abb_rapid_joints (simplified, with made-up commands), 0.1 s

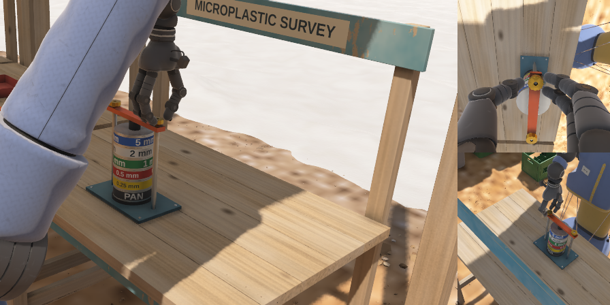R joints 150 8 -129 105 -47 51 11, 661 57 264, 0 0 -100, -100 8 0, 35, tips 0 -29 177, 15 28 178, -15 28 178. Torso joints 467. Base. Camera -196 -837 652, 74 58 -36, 64 -76 9
MoveAbsJ [150.1,7.6,-128.8,105.0,-47.1,50.6,10.7], v10, fine, tool0;
g_MoveTo 34.7;
Set_thumb [0.0,-29.1,176.8];
Set_index [15.2,28.2,177.9];
Set_middle [-15.2,28.0,178.0];
Set_torso [467.2];
Set_base [0.0,0.0,0.0];

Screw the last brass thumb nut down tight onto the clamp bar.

MoveAbsJ [152.5,5.8,-132.4,105.4,-41.1,51.7,-13.8], v150, fine, tool0;
g_MoveTo 34.6;
Set_thumb [0.0,-29.7,176.8];
Set_index [15.2,28.7,177.8];
Set_middle [-15.2,28.1,177.9];
Set_base [-0.1,0.1,0.0];
